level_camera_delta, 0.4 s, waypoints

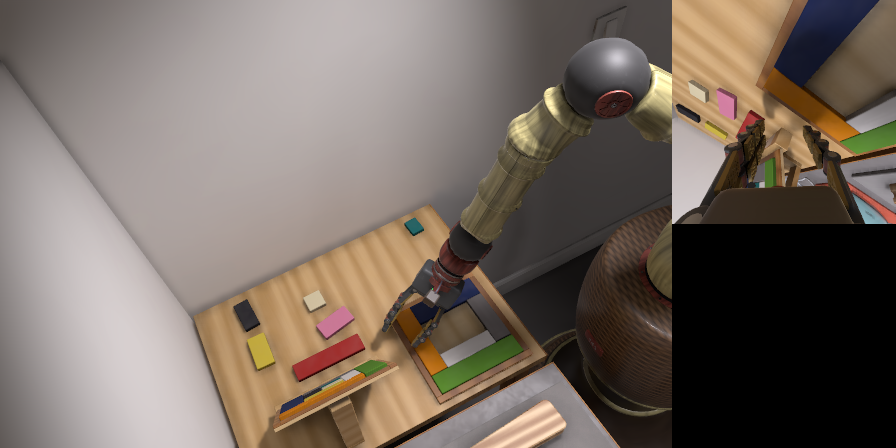R -17 1168 579, -52 81 -26, 79 36 -49, 60. Base. Camera 1239, -12 79 60, 99 14 0

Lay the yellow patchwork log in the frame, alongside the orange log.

R380490510555484494500 B500500499
